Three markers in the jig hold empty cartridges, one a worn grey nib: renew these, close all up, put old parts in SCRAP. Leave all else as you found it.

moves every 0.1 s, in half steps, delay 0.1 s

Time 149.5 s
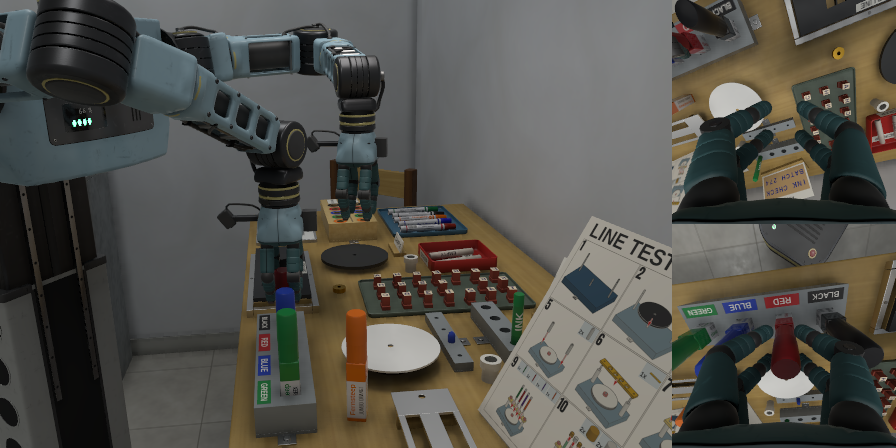C517 R479588461500600500496500600021t518481631i519518631m481519631r481483631e437500406 L509568498500600500523500597025t519521631i519480631m481480631r481521631e489503572

R496498499500372500500m500499500
R496500499500352500500t500501500
R496500499500346500500
R496500499501344498500
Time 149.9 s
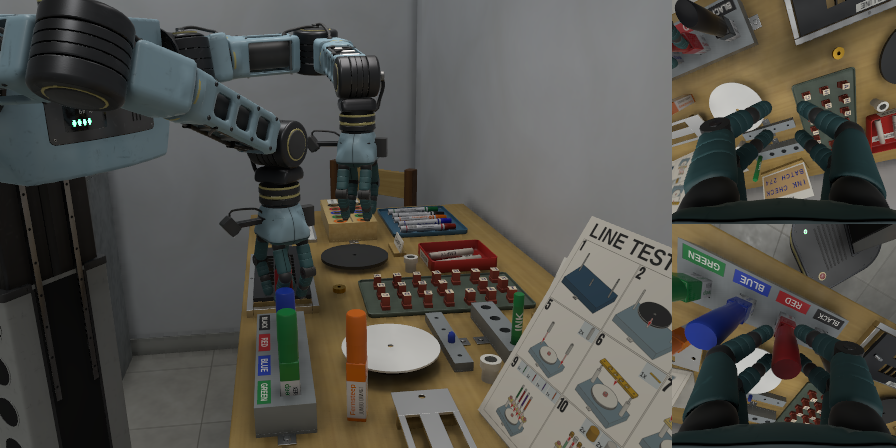C517 R479588461500600500431500573020t518482631i519518631m481518631r481482631e437502405 L509568498500600500523500597025t519521631i519480631m481480631r481521631e489503572

R498498499501342498500
R498498499501342498500
R496498499498342499500
R496500499498342499500
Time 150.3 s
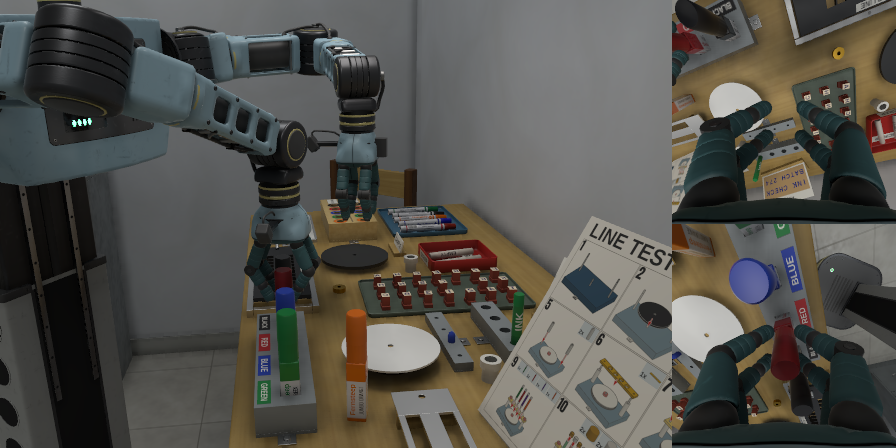C517 R479588461500600500400500498020t518482631i519518631m481518631r481482631e437503404 L509568498500600500523500597025t519521631i519480631m481480631r481521631e489503572

R498500499501342498500e500502500
R498500499501342498500
R498498499501342498500
R496498499500342500500
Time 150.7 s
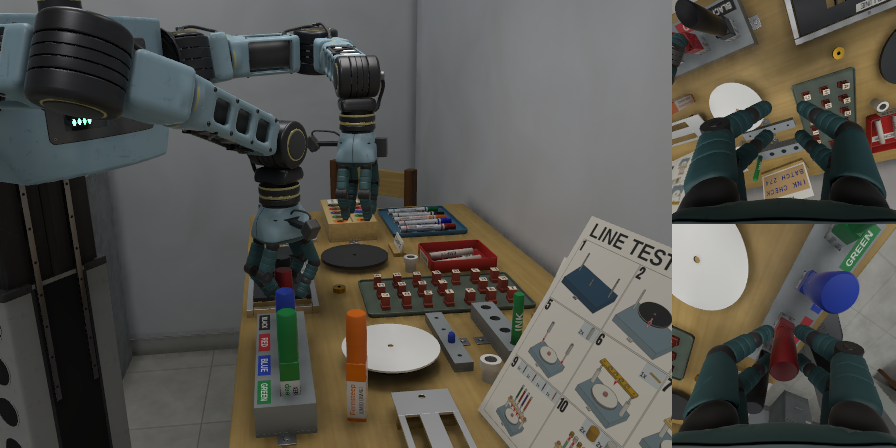C517 R479588461500600500435500424020t518482631i519518631m481518631r481482631e437504404 L509568498500600500523500597025t519521631i519480631m481480631r481521631e489503572

R496498499500344500500
R496500499500344500500
R498500499501342498500
R498500499501342498500
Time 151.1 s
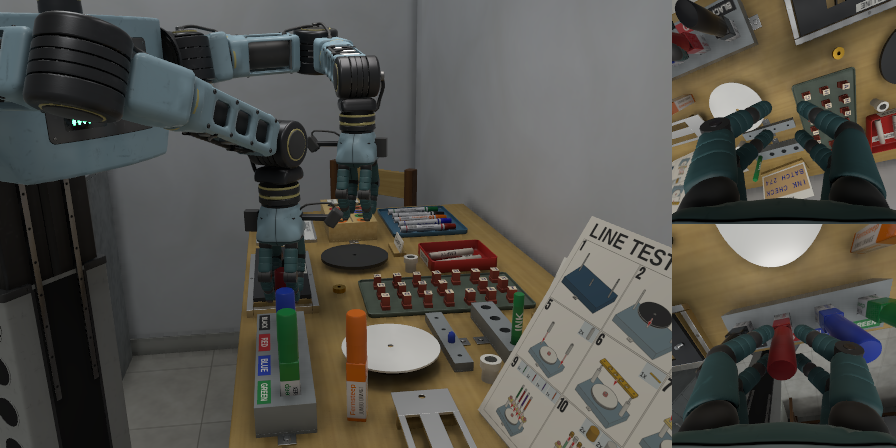C517 R479588461500600500512500401020t518482631i519518631m481518631r481482631e437505403 L509568498500600500523500597025t519521631i519480631m481480631r481521631e489503572

R498498499501342498500
R496498499498342499500
R496498499498342499500
R496498499498342499500
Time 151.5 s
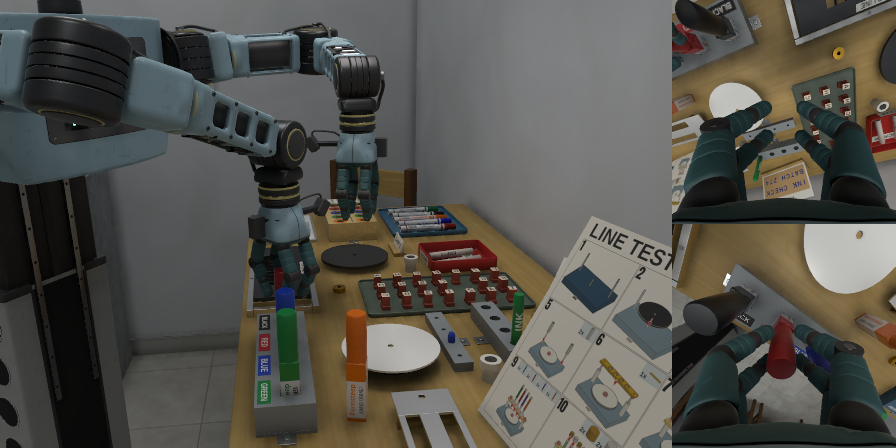C517 R479588461500600500582500442020t518482631i519518631m481518631r481482631e436506403 L509568498500600500523500597025t519521631i519480631m481480631r481521631e489503572

R498500501500342500500
R498500499500342500500t500505500i500494500m500495500r500505500
R498500499500342500500e503498503
R498498499500350500500t500505500m500495500r500505500
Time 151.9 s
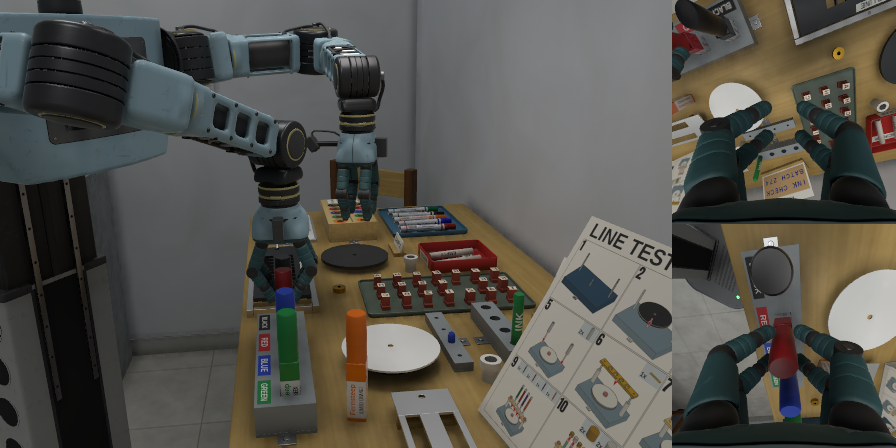C517 R479588461500600500598500522013t518486631i519515631m481515631r481485631e436506403 L509568498500600500523500597025t519521631i519480631m481480631r481521631e489503572

R498498499500390500500t500505500i500494500m500495500r500505500
R496498499500434500500t500505500i500494500m500495500r500505500
Rt500505500i500494500m500495500r500505500
Rt500505500i500494500m500495500r500505500
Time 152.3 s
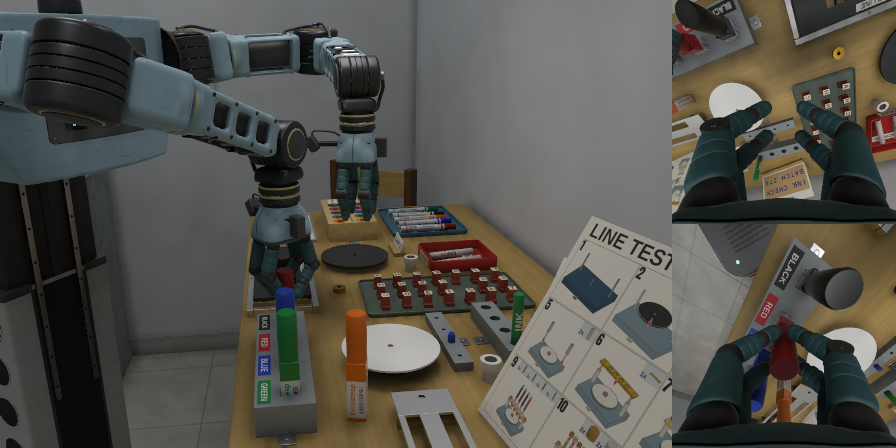C517 R479588461500600500576500565001t518491631i519509632m481510631r481490631e436506403 L509568498500600500523500597025t519521631i519480631m481480631r481521631e489503572

Rt500501500m500499500r500506500
Rt500508496i500487494m500488494r500513494
R498500499500508500500t500524484i500466474m500466475r500534475
R498500499500546500500t500537470i500453449m500452451r500546450
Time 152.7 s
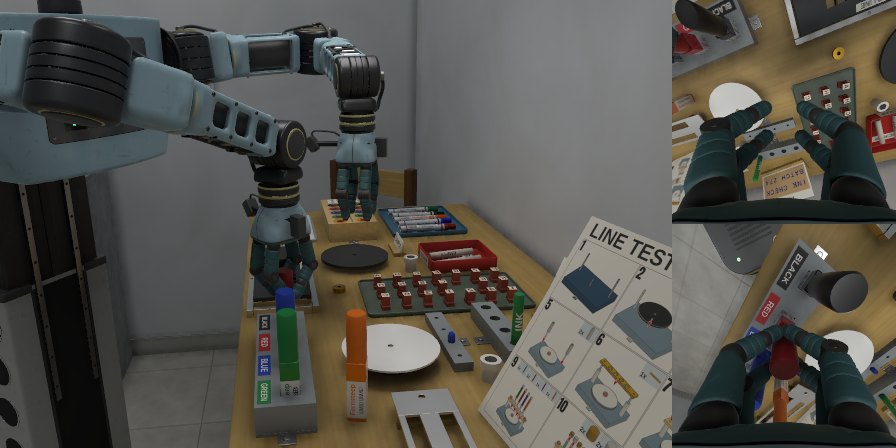C517 R479588461500600500576500565000t519494630i519505631m481506630r481495630e436506403 L509568498500600500523500597025t519521631i519480631m481480631r481521631e489503572

R498498501500592500500t500537467i500453442m500453445r500546444
R498498501500628500500t500534470i500454444m500456448r500544446
R496498499500648500500t499533472i500454443m500456448
R496498499500654500500t499531473
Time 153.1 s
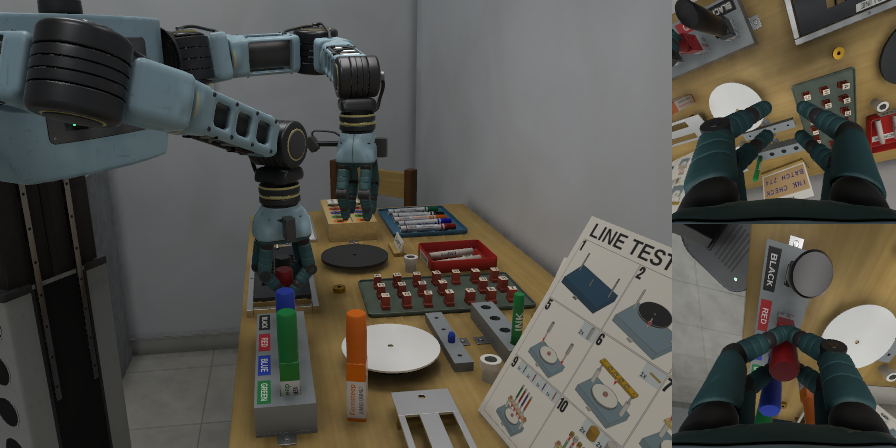C517 R479588461500600500599500516000t520499627i519504631m481503629r481497629e437506403 L509568498500600500523500597025t519521631i519480631m481480631r481521631e489503572

R496498499501658498500
R498498499501658498500i500453442
R498498499501658498500
R498498499500658500500i500453441e502496501
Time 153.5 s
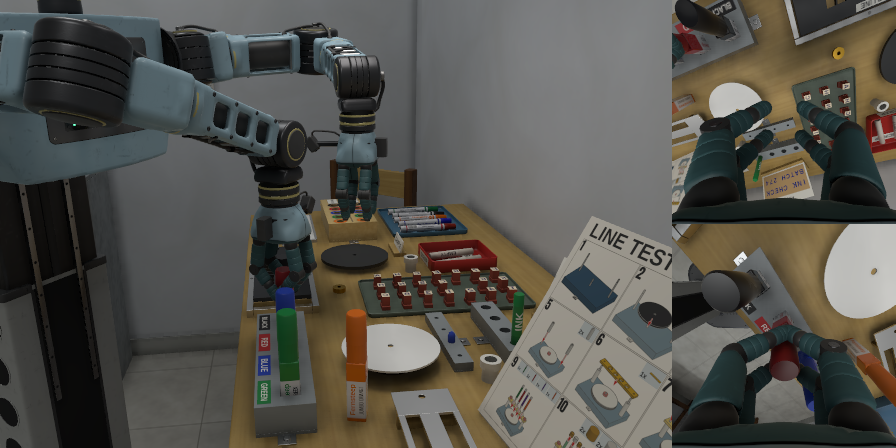C517 R479588461500600500578500438000t519499627i519505631m481503628r481497630e436506403 L509568498500600500523500597025t519521631i519480631m481480631r481521631e489503572

R496500499502658501500
R496500499502658501500r500545445
R496500499500658500500e501494504
R496498499500658500500m500458450
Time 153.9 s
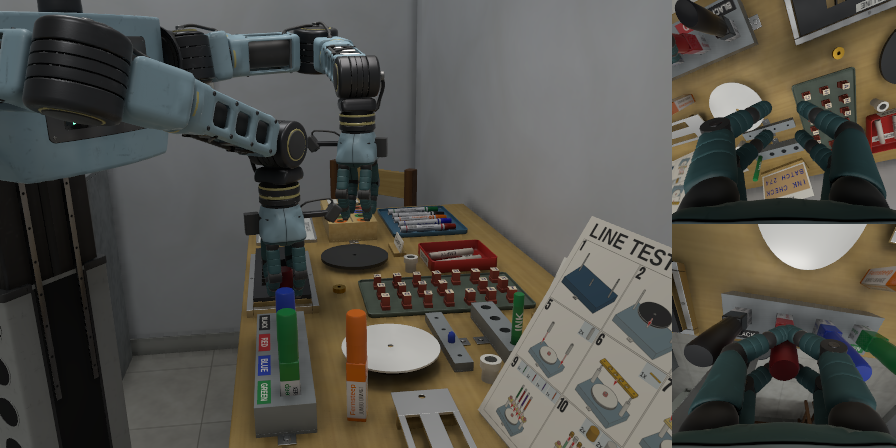C517 R479588461500600501506501400000t519499627i519506632m481501627r481496630e436505403 L509568498500600500523500597025t519521631i519480631m481480631r481521631e489502572

R498498499500658500500i500452440r500545444
R498498499500658500500
R498498499500658500500r500546443
R496498499500658500500
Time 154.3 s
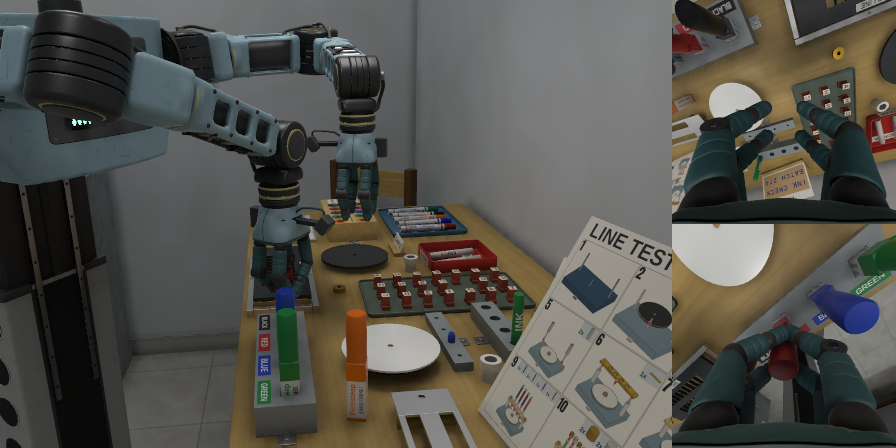C517 R479588461500600500430500429000t519499627i519506632m481501627r481495631e437504404 L509568498500600500523500597025t519521631i519480631m481480631r481521631e489503572

R496498499500658500500m500458451e501488504
R496498499500658500500
R498498499500658500500
R498498499500658500500r500547442
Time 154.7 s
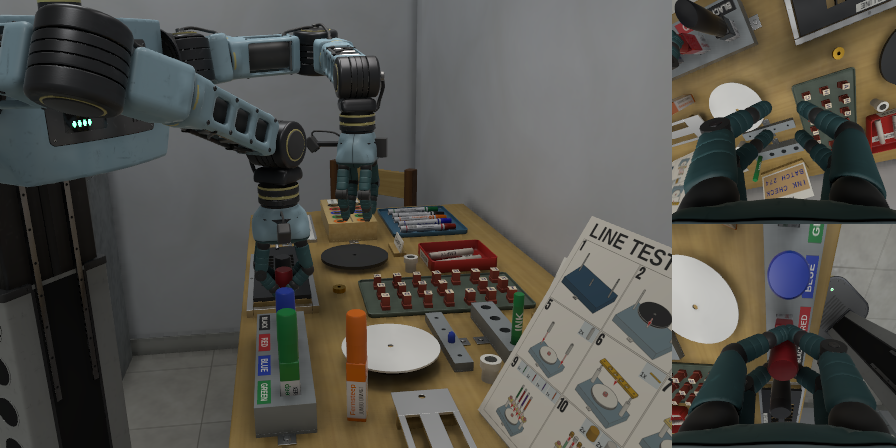C517 R479588461500600500400500504000t519499627i519506632m481501627r481494631e437502404 L509568498500600500523500597025t519521631i519480631m481480631r481521631e489503572

R498498499500658500500
R498498499500658500500
R498498499502658501500r500547441
R496498499502658501500
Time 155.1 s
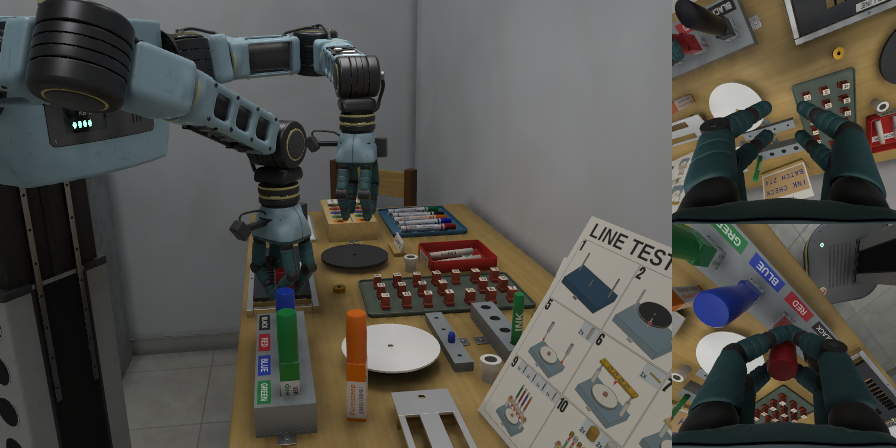C517 R479588461500600500436500577000t519499627i519506632m481501627r481494632e437501405 L509568498500600500523500597025t519521631i519480631m481480631r481521631e489503572

R496500499502650501500t499531474i500452441m500459452r500547442
R496500499500612500500t499522484i500459459m500466469r500541460
Rt499501498i500484488m500491494r500516488
Rt499485504i500509499m500514504r500492499
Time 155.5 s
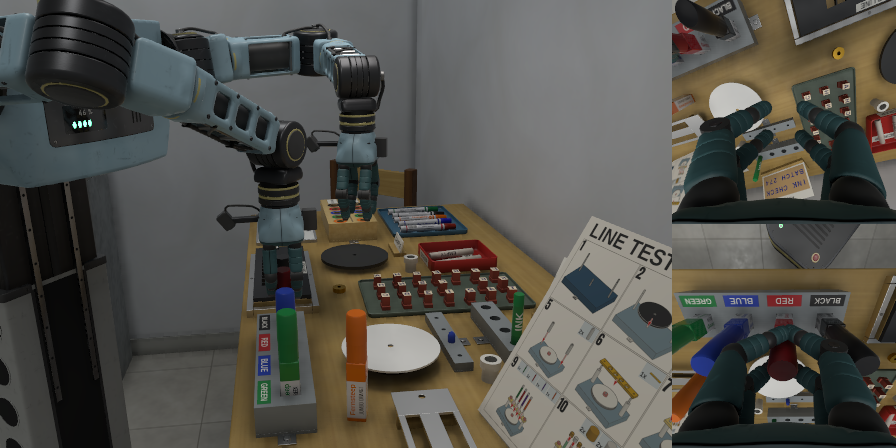C517 R479588461500600500497500600000t519499627i519507632m481501627r481493632e437500405 L509568498500600500523500597025t519521631i519480631m481480631r481521631e489503572

Rt499483504i500511499m500517504r500489499
hold
Rt500492502i500508501m500514503r500491501
Rt500498501i500505501m500510502
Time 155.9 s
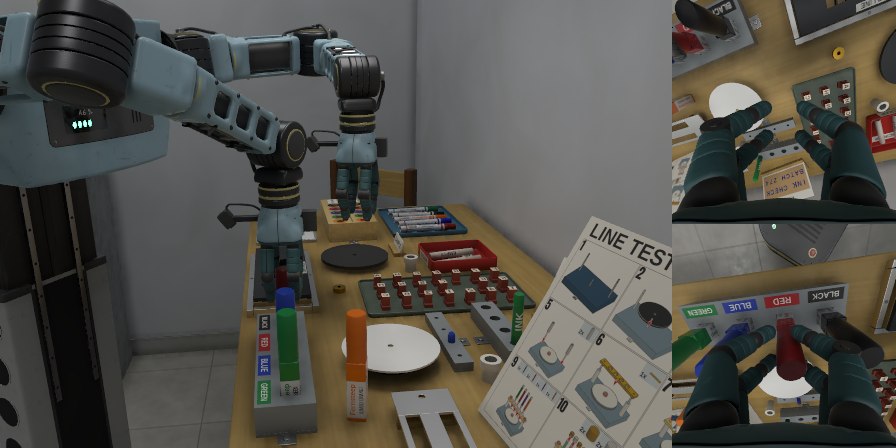C517 R479588461500600500501500600019t519482631i519517631m481518631r481483631e437500406 L509568498500600500523500597025t519521631i519480631m481480631r481521631e489503572

R498498499500492500500i500502500m500503500
R498498499500454500500m500499500
R496498499500408500500i500499500
R496498499500372500500
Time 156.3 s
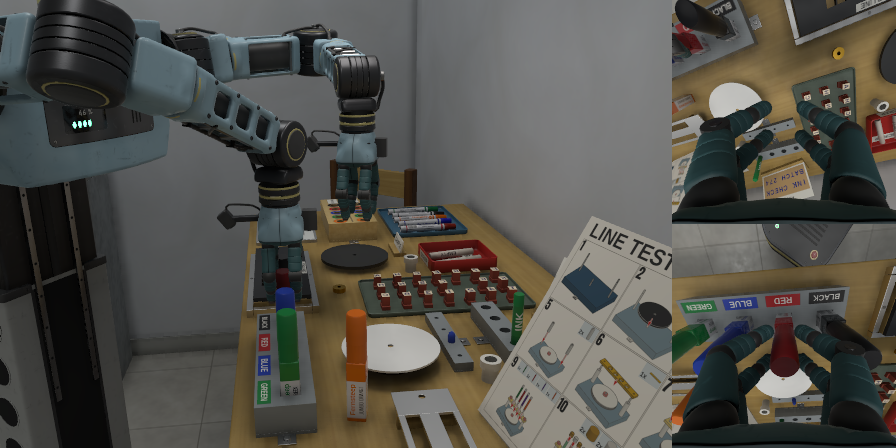C517 R479588461500600500483500598020t519482631i519519631m481519631r481482631e437501405 L509568498500600500523500597025t519521631i519480631m481480631r481521631e489503572

R496500499500354500500
R496500499500346500500
R498500499500344500500e499504498
R498498499501342498500
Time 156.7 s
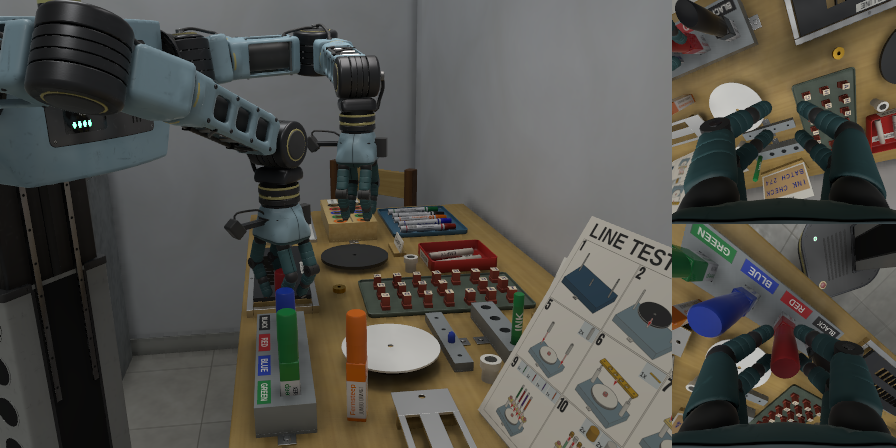C517 R479588461500600500418500557019t519482631i519518631m481518631r481482631e437503404 L509568498500600500523500597025t519521631i519480631m481480631r481521631e489503572

R498498499501342498500
R496498499501342498500
R496500499498342499500
R496500499498342499500
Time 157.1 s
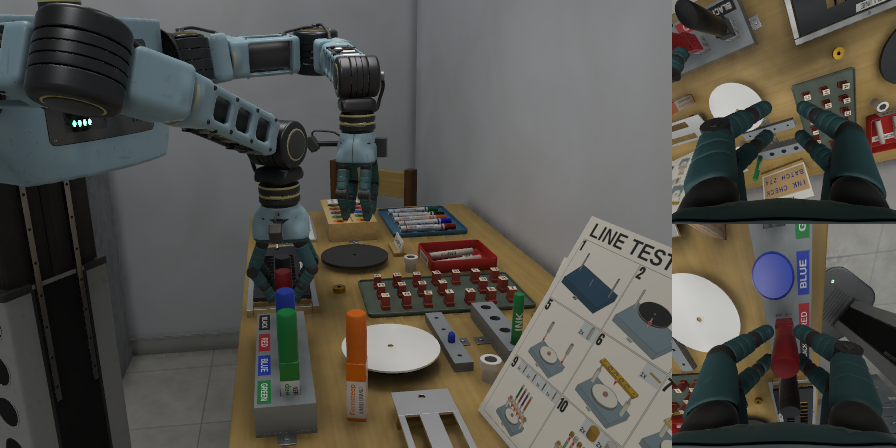C517 R479588461500600500403500477019t519482631i519518631m481518631r481482631e437503404 L509568498500600500523500597025t519521631i519480631m481480631r481521631e489503572

R498500499498342499500
R498498499501342498500
R498498499501342498500
R496498499500342500500
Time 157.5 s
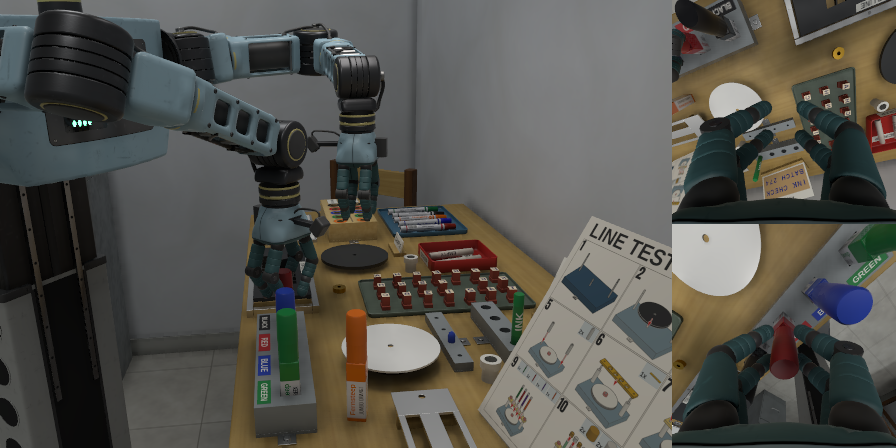C517 R479588461500600500452500412019t519482631i519518631m481518631r481482631e437505404 L509568498500600500523500597025t519521631i519480631m481480631r481521631e489503572

R496500499500342500500e500502500
R496500499500342500500
R498500499500344500500
R498498499500344500500
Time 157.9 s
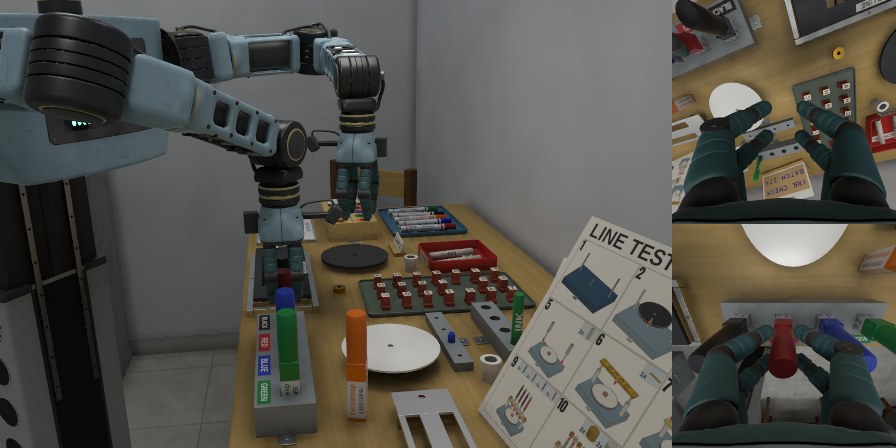C517 R479588461500600500533500405019t519482631i519518631m481518631r481482631e437505404 L509568498500600500523500597025t519521631i519480631m481480631r481521631e489503572

R498498499501342498500
R496498499501342498500
R496498499500342500500
R496498499500342500500
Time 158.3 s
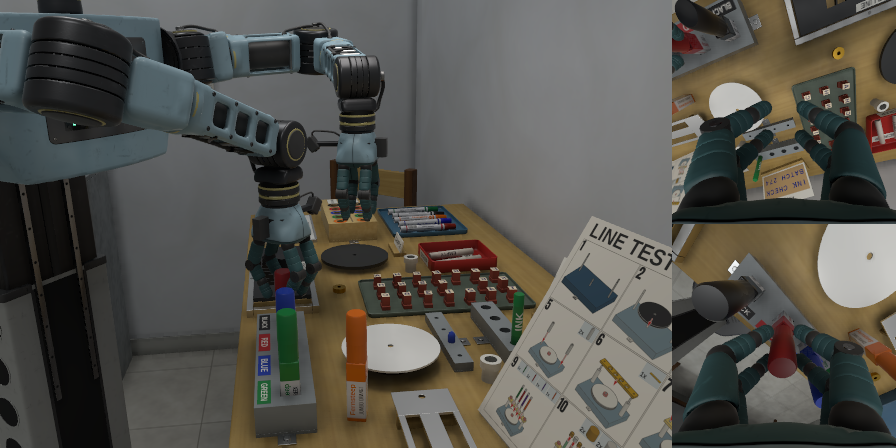C517 R479588461500600500592500461019t519482631i519518631m481518631r481482631e436506403 L509568498500600500523500597025t519521631i519480631m481480631r481521631e489503572

R498500499500342500500t500506500i500494500m500494500r500504500
R498500499500342500500
R498500499500350500500t500506500m500494500r500504501
R498498499500388500500t500506500i500494500m500494500r500504501
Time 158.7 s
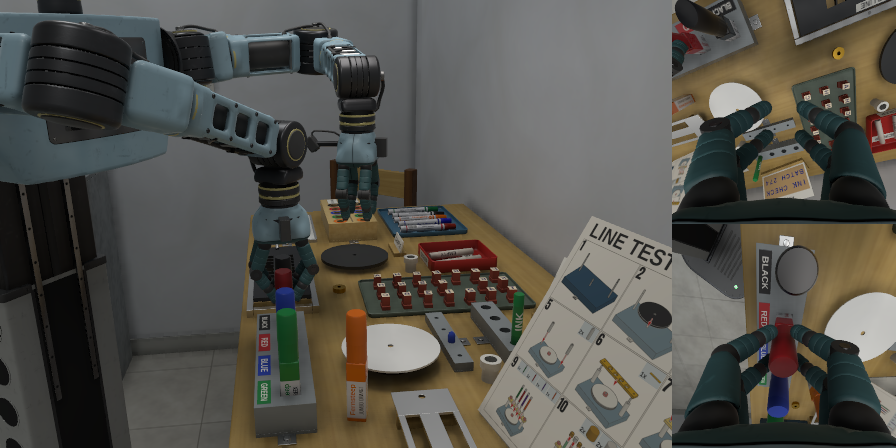C517 R479588461500600500591500541009t519487631i519513631m481513631r481485631e436507403 L509568498500600500523500597025t519521631i519480631m481480631r481521631e489503572

Rt500506500i500494500m500494500r500505500
Rt500506500i500494500m500494500r500506500
Rt500505500i500494500m500494500r500506500
Rt500501500m500499500r500506500
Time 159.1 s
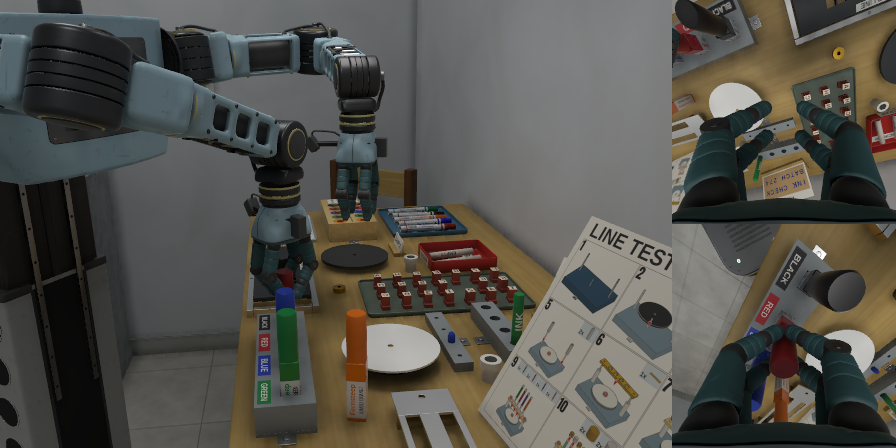C517 R479588461500600500576500565000t519493632i519508632m481508632r481490632e436507403 L509568498500600500523500597025t519521631i519480631m481480631r481521631e489503572

Rt500502499i500497499m500497499r500502499
R496500499501508498500t500518490i500474484m500474484r500524485
R496500499501546498500t500532476i500457461m500457461r500542463e503492503
R496500499500592500500t500539464i500452440m500452441r500547443
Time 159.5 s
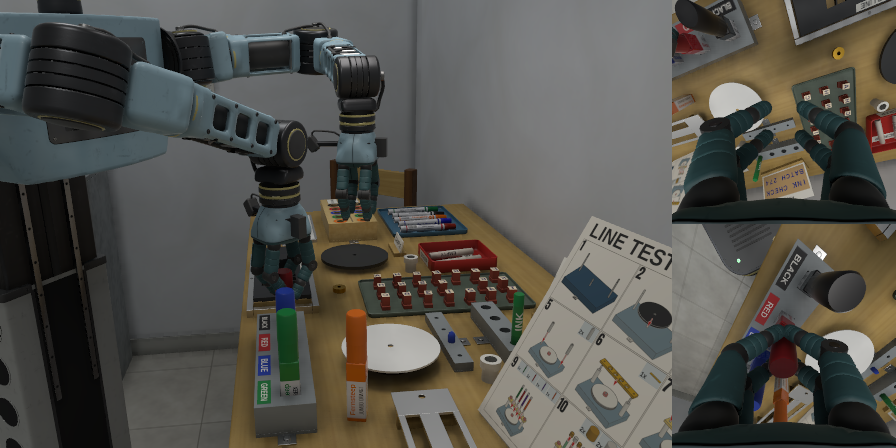C517 R479588461500600500579500561000t519495630i519505631m481504630r481494630e436507403 L509568498500600500523500597025t519521631i519480631m481480631r481521631e489503572

R498498499500628500500t499536468i500453445m500454447r500545449
R498498499500648500500t499533472m500456449r500544450
R498498499500654500500t499533471i500453442m500455445r500545447
R496498499500656500500r500545446
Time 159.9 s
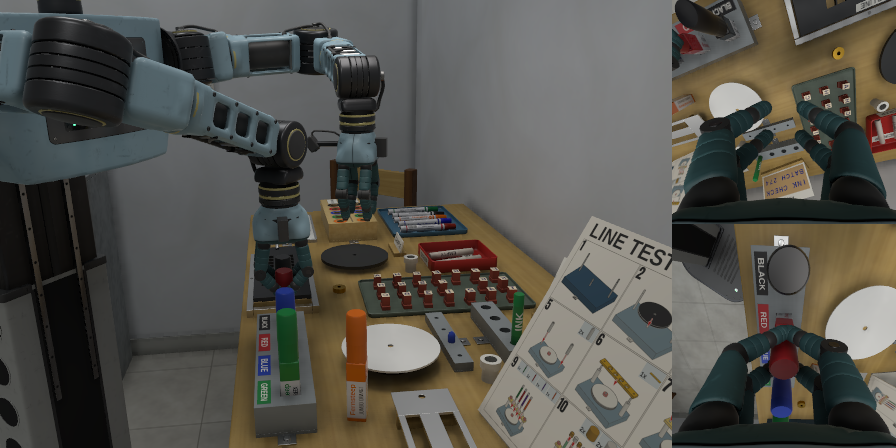C517 R479588461500600500600500495000t520499628i519505631m481503630r481495629e436506403 L509568498500600500523500597025t519521631i519480631m481480631r481521631e489503572

R496498499500658500500i500452441
R496498499500658500500
R496498499500658500500
R498498499500658500500i500452440
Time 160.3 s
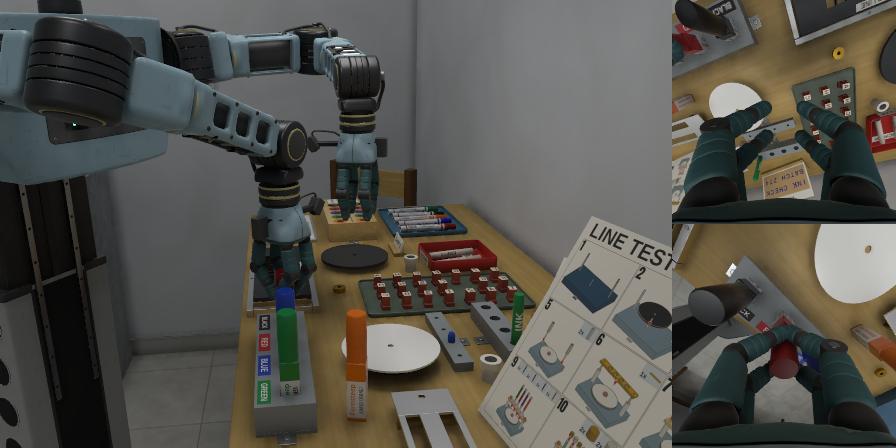C517 R479588461500600500564500423000t520499628i519506632m481502629r481496629e436505403 L509568498500600500523500597025t519521631i519480631m481480631r481521631e489503572

R498498499500658500500e499492502
R498498499500658500500
R496498499500658500500
R496498499500658500500
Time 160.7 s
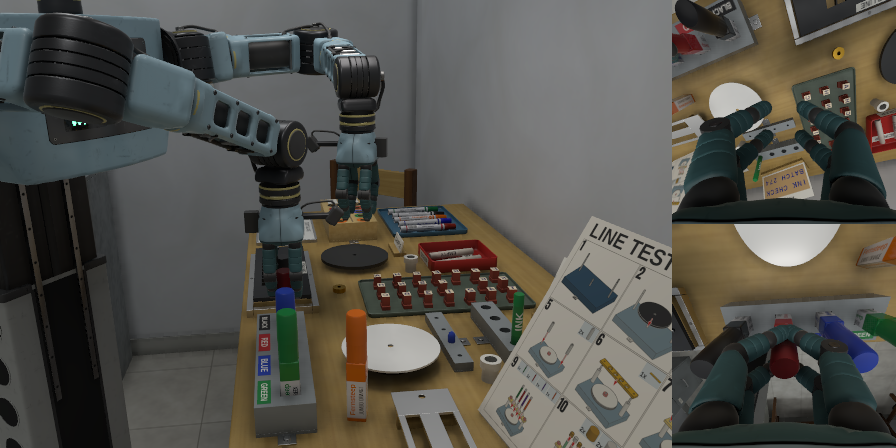C517 R479588461500600500485500401000t520499628i519506632m481502629r481496629e437505404 L509568498500600500523500597025t519521631i519480631m481480631r481521631e489503572

R496500499500658500500r500544447
R496500499500658500500
R498500499500658500500
R498498499500658500500
